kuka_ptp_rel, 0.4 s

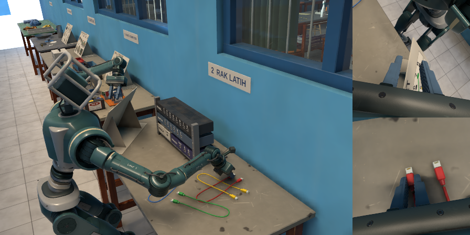R joints 55 47 -50 71 60 -59 9, 651 -376 796, 57 7 -82, 11 -99 -1, 12. L joints 127 63 -103 99 152 -109 -85, 320 247 1100, -46 -45 -76, -70 71 1, 34. Torso joints 297. Base. Camera -209 -1471 1742, 43 81 -41, 87 -50 -7

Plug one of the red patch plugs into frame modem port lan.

R: PTP_REL {A1 2.21, A2 1.75, A3 1.44, A4 3.79, A5 0.22, A6 -3.33, A7 1.48}
R: GRIP(0.0)
L: PTP_REL {A1 0.03, A2 0.10, A3 0.01, A4 0.09, A5 0.00, A6 -0.01, A7 0.00}
